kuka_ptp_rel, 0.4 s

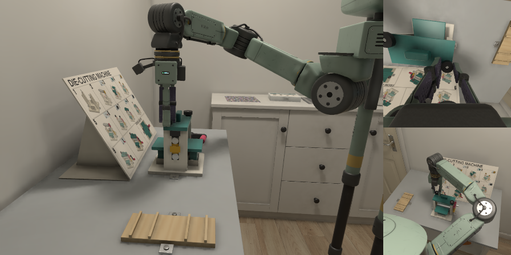R joints 38 111 -79 104 -68 95 55, 672 146 941, 1 0 -100, -25 97 0, 26. Torso joints 590. Base. Camera 452 811 1118, 21 -94 -28, -97 -23 2

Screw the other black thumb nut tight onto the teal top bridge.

PTP_REL {A1 0.10, A2 -0.02, A3 0.00, A4 0.00, A5 -0.07, A6 0.02, A7 -0.17}
GRIP(40.8)
